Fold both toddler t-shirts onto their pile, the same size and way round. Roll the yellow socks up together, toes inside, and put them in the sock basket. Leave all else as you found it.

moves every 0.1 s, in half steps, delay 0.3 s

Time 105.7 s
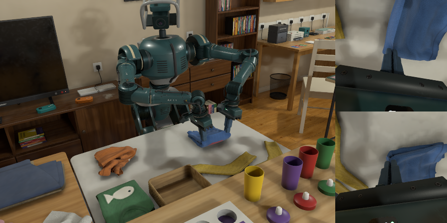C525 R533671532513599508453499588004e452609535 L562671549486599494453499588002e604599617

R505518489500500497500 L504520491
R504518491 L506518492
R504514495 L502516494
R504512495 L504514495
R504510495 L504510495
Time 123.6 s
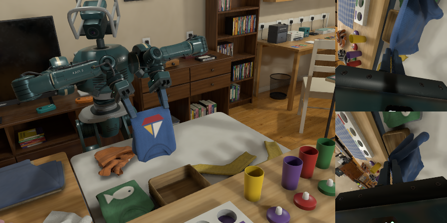C525 R463611476539580454469558575007e369580487 L491611493518580442454559566006e531571581

B500499500
hold
hold
hold
hold
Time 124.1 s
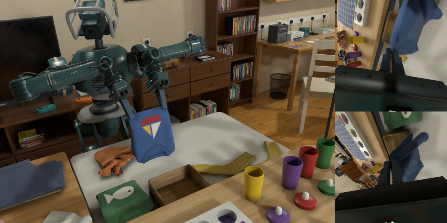C525 R462611476539580454469558575007e368580486 L490611493518580442453559566006e530571580

hold
hold
hold
hold
hold
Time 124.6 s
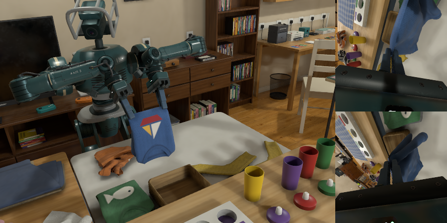C525 R462611476539580454469558575007e368580486 L490611493518580442454559566006e530571580

hold
hold
hold
hold
hold
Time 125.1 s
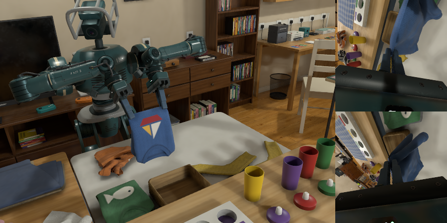C525 R462611476539580454469558575007e368580486 L490611493518580442453559566006e530571580

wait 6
B500500494
B500500479
B500500461
B500500450
B500500449
B500500460
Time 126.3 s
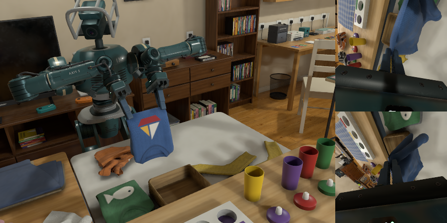C525 R455611473536580452474558577007e361580489 L484611488515580441457559569006e529571573

B500500479
hold
hold
hold
hold
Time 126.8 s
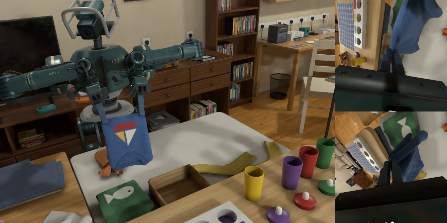C525 R439611469531580448483558580007e348580496 L470611480508580440466559573006e525571559

hold
hold
hold
hold
hold
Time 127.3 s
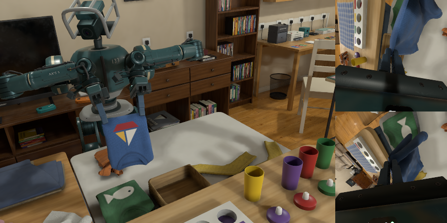C525 R439611469531580448483558580007e349580495 L470611480508580440466559573006e525571560

hold
hold
hold
hold
hold
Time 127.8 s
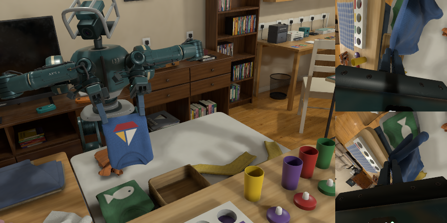C525 R439611469531580448483558580007e349580495 L470611480508580440466559573006e525571560

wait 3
R498500489498500499500 L498500489498498499500
R498500476497498498500 L498500476497498498500
R496502468 L495500469497498498500
R497500466496498499500 L496500468496498499500
R497500466496498499500 L497500466494496498500
R497500463495498496500 L496500465494496498500
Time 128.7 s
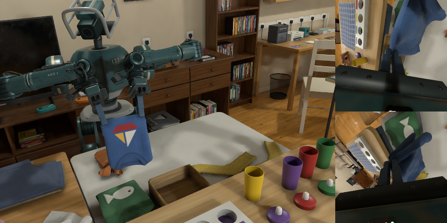C525 R439611463532579447483560578007e348582495 L469611475510578439465560572006e523571557

R497500460495498496500 L497500463494496498500
R497500460494498498500 L498500462494496498500
R498502459494498498500 L498500459494496498500
R499502457495498496500 L498502459494496498500
R499502457495498496500 L498502459494496498500
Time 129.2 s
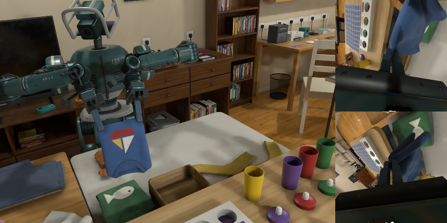C525 R438611454534576445482563575007e346584495 L469611466513575436464564568006e518572552

R500500456494498498500 L501502458494496498500
R501502454494496498500 L502502457492496497500
R503504455492496497500 L503502455492494497500
R504504454492498497500e506502499 L503504455492494497500
R504502454492498497500 L503504455492494497500
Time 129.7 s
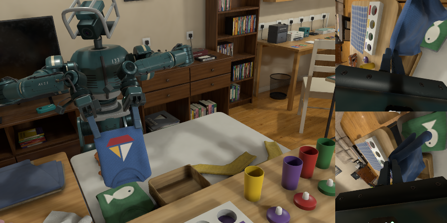C525 R438612441538572442481567571007e347586495 L469612454518571432462569562006e511574546

R507502453494496495500 L507504456492494497500
R508504454494496495500 L508504454492496497500
R510506453494498498500 L510506455492496497500
R511504454492498497500 L513504455492494497500
R514504453492496497500 L515504456492494497500
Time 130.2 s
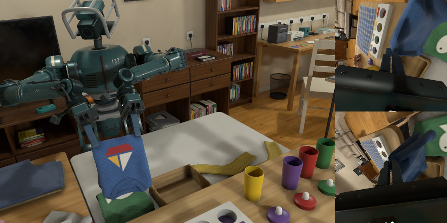C525 R439613428541567439482572567006e350588494 L470614441523566429461573556005e504577541

R514506453492496497500 L516506457492494497500
R520508455492496497500 L521508458491494496500
R522508456491498496500 L525510456489496495500
R524510453489500495500 L525516452487496493500
R528516448486502492500 L528520448486496492500
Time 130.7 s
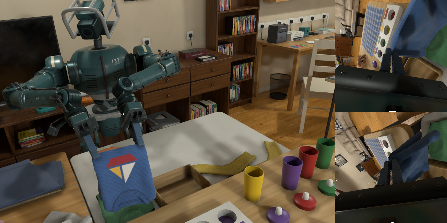C525 R444615416545562436481577561006e357591494 L475615429529560426460578548005e496580536

R529522447484502491500 L527528453486498492500
R527528453486502492500 L523530462486498492500
R520530465486504492500 L512534479489498495500
R511534481489504492500 L500536497492500497500
R496538505e485518497 L490538517
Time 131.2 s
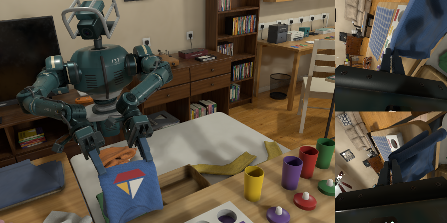C525 R450620404548552429486584553006e370596494 L481621418534550421464585538005e488588532

R485542524500500500500 L482542531500500500500
R480542535 L480540538503500502500
R480542538503498502500 L479538536505500504500
R480540538506498502500 L481536536508500503500
R479536536508498503500 L481536536508500503500
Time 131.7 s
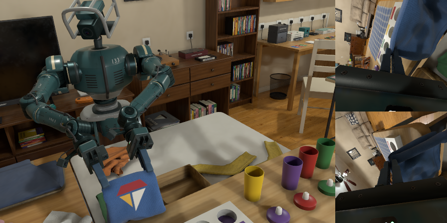C525 R449630406548548426489587549006e365602494 L478632423534548419465586536005e492592533

R479534536506500505500 L481534536505502504500
R480534538506500505500 L479534536505502504500e514500505
R480536538508498503500 L481534536506500502500
R479534536506498502500 L480532535506500502500
R479534536505500504500 L480532535506500505500
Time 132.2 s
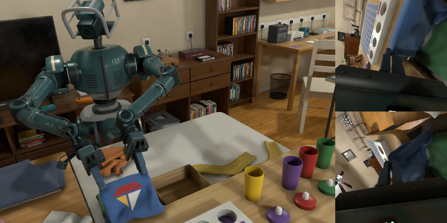C525 R443641417547554430486583554006e354606495 L472642434532554422462583542005e497593535

R480532538505498504500 L481530536506502505500
R481530536505498504500 L483530534506502502500
R481530533508500503500e474502506 L481530533506500502500
R481530533508500503500 L482530531505500504500
R483530534505498504500 L482530531505502504500
